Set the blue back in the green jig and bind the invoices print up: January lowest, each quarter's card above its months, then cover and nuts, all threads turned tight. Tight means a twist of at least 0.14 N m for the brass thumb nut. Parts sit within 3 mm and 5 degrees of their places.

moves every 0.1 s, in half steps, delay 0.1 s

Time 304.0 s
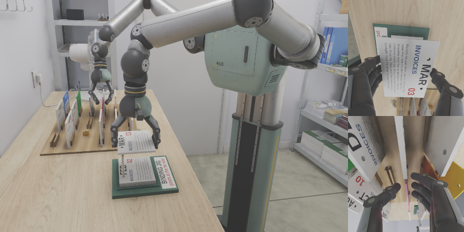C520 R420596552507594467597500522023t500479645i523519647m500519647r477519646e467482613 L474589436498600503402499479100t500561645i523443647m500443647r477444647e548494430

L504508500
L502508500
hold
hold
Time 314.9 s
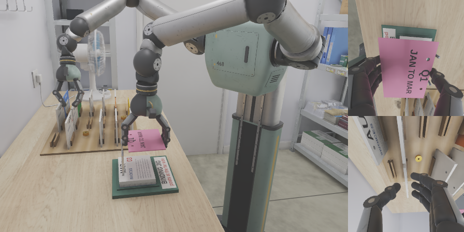C520 R400584506507594467598500522023t500479645i523519647m500519647r477519647e453481575 L481589438497600500402497479099t500560645i523444647m500444647r477444646e553491426

R504518500 L488500497
R504538502 L477502494
R504552502 L469502493
R502544502 L477502494
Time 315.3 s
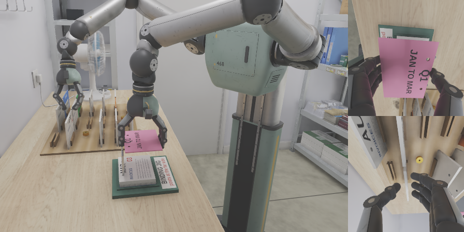C520 R400590506507594467598500522023t500479645i523519647m500519647r477519647e451485574 L477589437497600500402497479099t500560645i523444647m500444647r477444646e549493429

R502526500 L489502495
R504510500 L500504498
L504506500
L504506502
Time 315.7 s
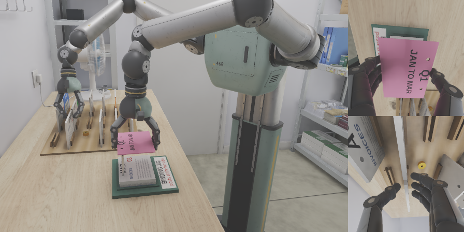C520 R399596506507594467597500522023t500479645i523519647m500519647r477519647e450487574 L474591436497600500402497479099t500560645i523444647m500444647r477444646e548494430

L502506502
L502504500
hold
hold
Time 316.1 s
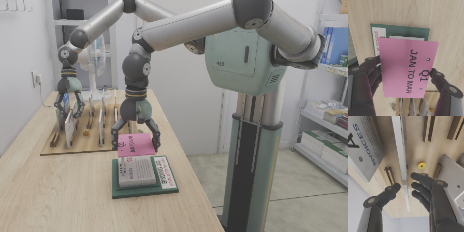C520 R399596506507594467597500522023t500479645i523519647m500519647r477519647e450488574 L474592436497600500402497479098t500560645i523444647m500444647r477444646e548495430

hold
Rt500504500i500495500m500495500r500496500 L502510502
Rt500505500i500494500m500494500r500495500 L502524502
Rt500505500i500494500m500494500r500495500 L504544502
